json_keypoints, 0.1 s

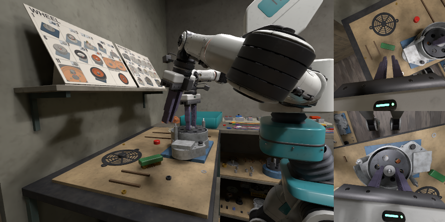R 445 56 978, 0 0 -100, 17 99 0, 43. L 430 320 1062, 37 -6 -93, -14 -99 1, 17. Base. Camera 154 806 1153, 50 -86 -11, -87 -50 -3
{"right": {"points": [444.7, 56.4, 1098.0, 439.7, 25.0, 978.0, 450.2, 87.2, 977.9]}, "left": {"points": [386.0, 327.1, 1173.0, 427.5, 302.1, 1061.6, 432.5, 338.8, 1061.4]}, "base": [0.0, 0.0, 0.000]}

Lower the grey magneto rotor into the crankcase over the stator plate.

{"right": {"points": [442.9, 56.0, 1121.9, 439.0, 29.7, 1001.9, 448.0, 82.2, 1002.0]}, "left": {"points": [384.0, 326.7, 1174.3, 425.9, 301.8, 1063.0, 430.9, 338.4, 1062.9]}, "base": [-0.1, 0.0, 0.000]}
